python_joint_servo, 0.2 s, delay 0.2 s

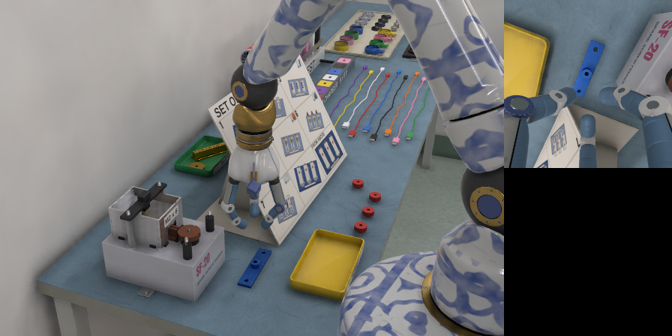R joints 13 32 4 115 -5 33 -10, 471 -70 114, 0 -1 -100, 100 7 0, 29, tips 0 -23 146, 19 11 146, -20 11 147. Torso joints 589. Base. Camera -33 666 714, 50 -72 -49, -82 -57 0
arm.servo_j([0.223, 0.557, 0.071, 2.005, -0.080, 0.579, -0.169])
arm.gripper.move(0.029)
arm.move_thumb(0.000, -0.023, 0.146)
arm.move_index(0.019, 0.011, 0.146)
arm.move_middle(-0.020, 0.011, 0.147)
torso.move(0.589)
base.move(0.000, 0.000, 0.000)

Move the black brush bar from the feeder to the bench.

arm.servo_j([0.186, 0.489, 0.061, 1.915, -0.048, 0.740, -0.081])
arm.gripper.move(0.030)
arm.move_thumb(0.000, -0.022, 0.146)
arm.move_index(0.020, 0.011, 0.146)
arm.move_middle(-0.019, 0.011, 0.146)
